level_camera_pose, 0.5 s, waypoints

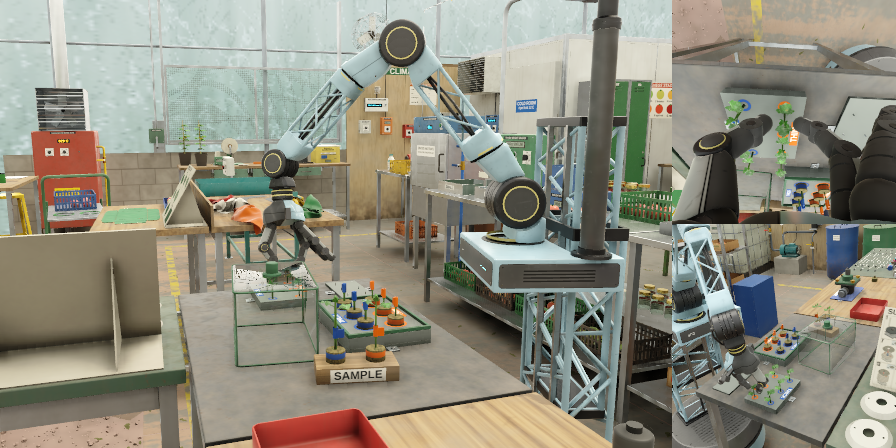R -140 373 1582, 6 98 -19, 95 0 30, 27, tips 0 -28 175, 30 122 159, 0 23 177, -30 122 159. Base. Camera 451, 0 16 99, 100 1 0
R465593645506598481595500530027t500500500i500500500m500500500r500500500 B500500500

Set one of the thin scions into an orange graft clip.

R465599645506598481595501531028t500501501i500503498m500502501r500503497
